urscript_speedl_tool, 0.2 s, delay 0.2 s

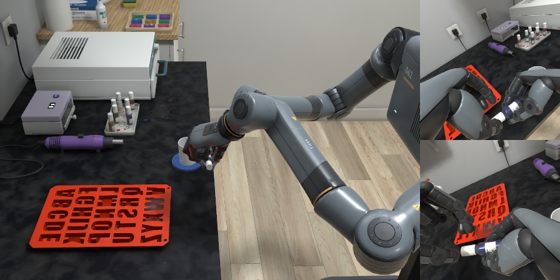R 6 706 916, -4 50 -86, -97 20 16, 0, tips 16 38 123, 24 52 124, 6 45 65, -13 42 58. L 6 655 886, 4 97 25, 98 1 -21, 27, tips 17 -25 123, 25 -69 125, 6 -69 124, -13 -40 66. Camera 808, 1 57 82, 100 -2 0

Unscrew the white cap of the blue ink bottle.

speedl(in_tool([0.000, 0.000, 0.000, 0.00, 0.00, 0.00]), a=5) # right
rq_move(255) # right
set_thumb([0.000, 0.000, 0.000]) # right
set_index([0.000, 0.000, 0.000]) # right
set_middle([0.000, 0.000, 0.000]) # right
set_ring([0.000, 0.000, 0.000]) # right
speedl(in_tool([-0.038, 0.009, -0.012, 0.04, 0.66, -0.11]), a=5) # left
rq_move(179) # left
set_thumb([0.000, 0.000, 0.000]) # left
set_index([0.000, 0.000, 0.000]) # left
set_middle([0.000, 0.000, 0.000]) # left
set_ring([0.000, 0.000, 0.000]) # left
